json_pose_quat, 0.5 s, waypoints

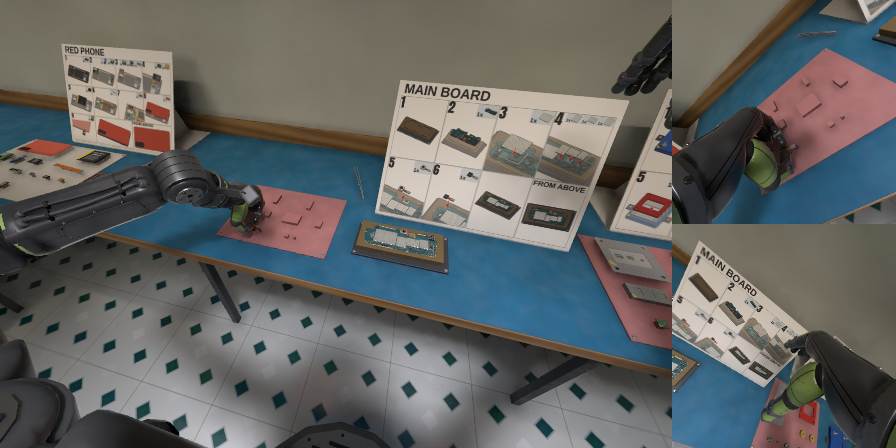R 533 -253 326, 0 0 -100, 100 0 0, 96, tips 15 -12 123, 21 106 124, 4 106 125, -13 107 122, -28 104 102. L 466 322 19, 0 0 -100, -100 3 0, 0, tips 17 -34 107, 19 -54 107, 6 -44 65, -10 -41 58, -21 -41 52. Base. Head 16 44. Camera 100 23 443, 69 20 -70, 27 -96 0
{"right": {"position": [0.533, -0.253, 0.326], "rotation": [0.001, -0.707, -0.707, 0.001], "gripper": 0.096, "thumb": [0.015, -0.012, 0.123], "index": [0.021, 0.106, 0.124], "middle": [0.004, 0.106, 0.125], "ring": [-0.013, 0.107, 0.122], "little": [-0.028, 0.104, 0.102]}, "left": {"position": [0.466, 0.322, 0.019], "rotation": [0.000, -0.696, 0.718, -0.001], "gripper": 0.000, "thumb": [0.017, -0.034, 0.107], "index": [0.019, -0.054, 0.107], "middle": [0.006, -0.044, 0.065], "ring": [-0.010, -0.041, 0.058], "little": [-0.021, -0.041, 0.052]}, "base": [0.000, 0.000, 0.000], "head": [0.278, 0.769]}

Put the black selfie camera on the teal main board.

{"right": {"rotation": [0.000, -0.707, -0.707, 0.000]}, "left": {"position": [0.466, 0.322, 0.023], "thumb": [0.018, -0.038, 0.104], "index": [0.020, -0.051, 0.106], "middle": [0.006, -0.045, 0.064], "ring": [-0.010, -0.042, 0.058], "little": [-0.021, -0.041, 0.053]}}
